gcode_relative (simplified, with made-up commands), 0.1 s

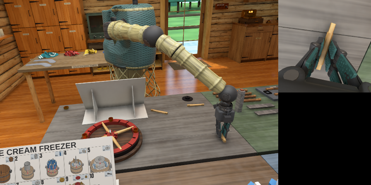R 966 -49 30, 0 0 -100, 56 83 0, 15. Base. Camera 1482 -850 696, -78 46 -43, 53 85 -5

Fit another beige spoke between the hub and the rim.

G91 G1 X-6.1 Y-7.8 Z20.0 A0.0 B0.0 C0.0 S9.3
